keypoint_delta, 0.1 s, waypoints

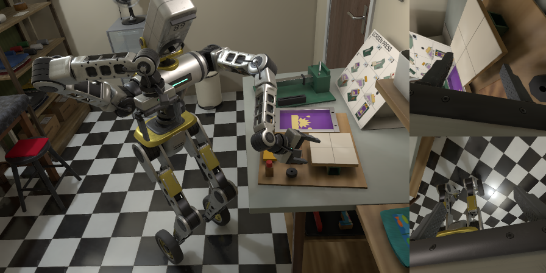R -197 527 811, 0 100 0, -76 0 -66, 110. L 268 741 889, 80 53 28, -50 85 -18, 77. Base. Camera 836, -8 58 81, 99 13 0

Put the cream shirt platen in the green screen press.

R500499500 L533528512500500500500500501 B500500500
